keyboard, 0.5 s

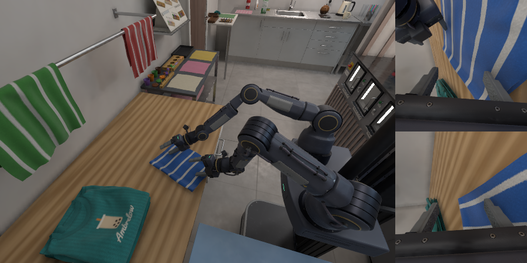R -172 777 659, -88 45 -16, 40 87 29, 80. L -13 777 543, -86 45 24, 37 87 -32, 80. Base. Camera 1650, 0 69 72, 100 0 0

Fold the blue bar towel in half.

R> d5 s27 q7 L> d27 w13 q6
